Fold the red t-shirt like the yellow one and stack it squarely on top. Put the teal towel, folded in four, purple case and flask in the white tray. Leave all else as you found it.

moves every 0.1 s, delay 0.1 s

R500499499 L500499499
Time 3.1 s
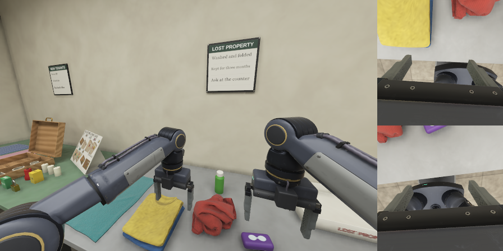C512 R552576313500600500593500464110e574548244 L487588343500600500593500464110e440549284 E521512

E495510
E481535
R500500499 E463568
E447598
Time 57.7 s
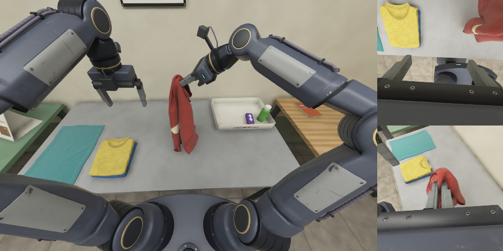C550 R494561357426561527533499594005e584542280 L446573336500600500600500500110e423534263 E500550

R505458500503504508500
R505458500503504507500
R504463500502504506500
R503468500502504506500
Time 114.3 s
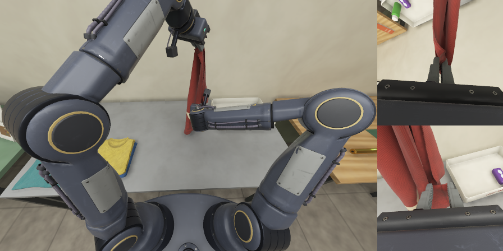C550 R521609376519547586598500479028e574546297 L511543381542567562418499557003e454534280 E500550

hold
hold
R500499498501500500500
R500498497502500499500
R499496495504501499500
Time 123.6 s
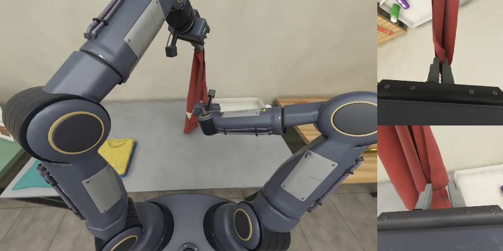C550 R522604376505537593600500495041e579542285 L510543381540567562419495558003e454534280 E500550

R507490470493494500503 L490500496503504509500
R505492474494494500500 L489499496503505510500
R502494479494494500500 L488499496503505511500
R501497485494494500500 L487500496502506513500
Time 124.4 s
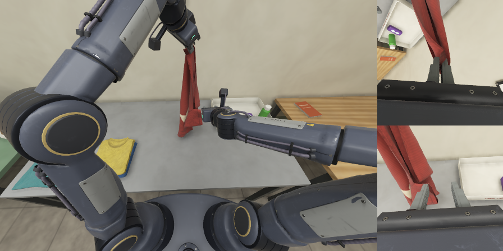C550 R525600360490550586599499511044e580535259 L500544378526575561437466570003e453534279 E500550

R499498492497495499500 L482501493500508515500
R499499492496495499500 L481502493500508516500
R498499492496496500500 L481502493501508516500
R499499493497496500500 L482502493501508516500
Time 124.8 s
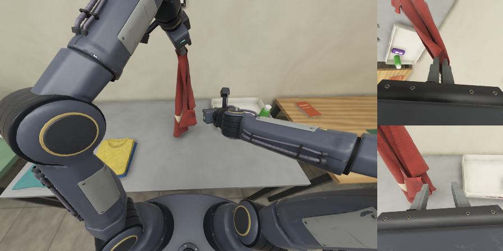C550 R524600357485555582598499518044e579535254 L493545376515580558455453576003e452534279 E500550

R499499493497495499500 L481502493500508516500
R499499494497495499500 L482501493500508515500
R499499494497495499500 L482501493501508515500
R498499494497495499500 L484501493501508515500
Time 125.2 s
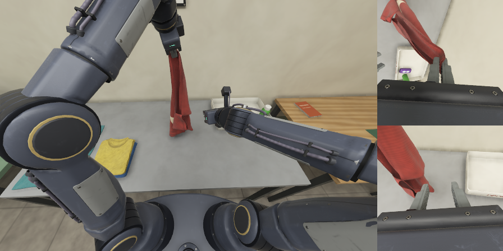C550 R524599354480559578597500525044e578535250 L485546374504581558477444580003e451533276 E500550

R498498494497495500500 L485501493500508515500
R498498495498495500500 L486501494497508515500
R499498495499495499500 L486502493495509515500
R498498495499495499500 L488502493493509514500
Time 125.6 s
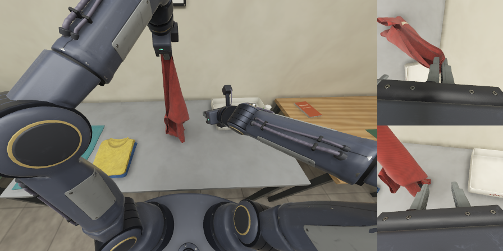C550 R523599353475562575595500532044e578535247 L479547371493582557499443582003e451533276 E500550

R497498494499495500503 L488501493493509513500
R497498494499495500500 L488501493493509513500
R497498495499495499500 L488501493494509514500
R496498495499495499500 L488500493494508514500
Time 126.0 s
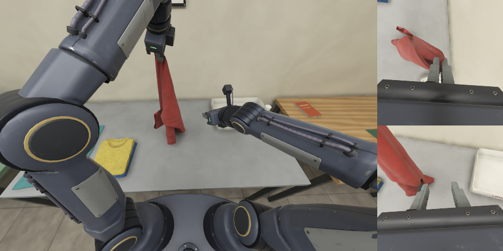C550 R523599351470563572592500539047e578535245 L474548369483585550521454586003e452533277 E500550

R496498495499495499500 L488501493493508514500
R496498495499495499500 L488501494493509513500
R495498495499495500500 L489501494494509513500
R494498495499495500500 L489500493494509514500
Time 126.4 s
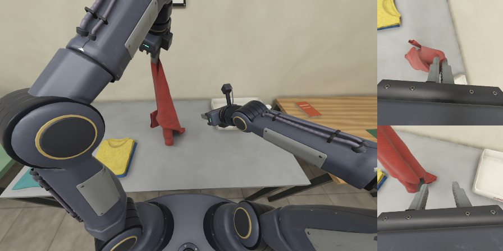C550 R521598349465564568589499546047e578535245 L469549367473585545540468586003e453534278 E500550

R495498496499495499503 L490500493493509514500
R495498496499494499500 L490500494493509514500
R495498496499495500500 L491500495494508513500
R495499496499496500500 L492500494495508512500
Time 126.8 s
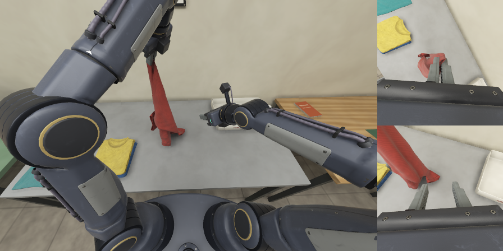C550 R519597348461566564585500552050e579535245 L465549365461583541556486582003e454534278 E500550

R495499497499496499500 L493500494495507511500
L494499496496504507500
R498499499500498500500 L497499498498502504500
hold
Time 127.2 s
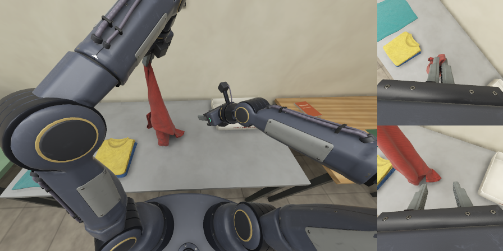C550 R517597347458567562583500556050e579535246 L462549363454580539564499577003e454533277 E500550

L499499498500501501500
hold
hold
hold
